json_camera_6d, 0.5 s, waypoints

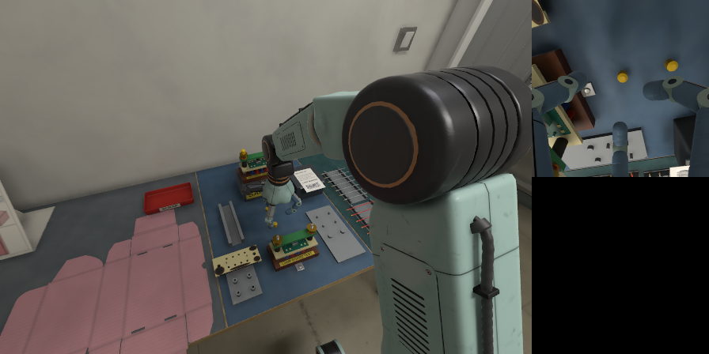R 34 117 683, 0 74 67, 40 -61 68, 62, tips 0 -47 147, 30 17 136, -31 17 138. Base. Camera 611, 0 -75 -66
{"arm": {"position": [0.034, 0.117, 0.683], "rotation": [-0.918, -0.266, 0.293, 0.396, -0.614, 0.683], "gripper": 0.062, "thumb": [0.000, -0.047, 0.147], "index": [0.030, 0.017, 0.136], "middle": [-0.031, 0.017, 0.138]}, "base": [0.000, 0.000, 0.000]}

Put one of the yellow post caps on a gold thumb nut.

{"arm": {"position": [0.032, 0.147, 0.715], "rotation": [-0.942, 0.226, -0.248, -0.336, -0.635, 0.696], "gripper": 0.033, "thumb": [0.000, -0.026, 0.133], "index": [0.021, 0.012, 0.133], "middle": [-0.020, 0.012, 0.132]}, "base": [0.000, 0.000, 0.000]}
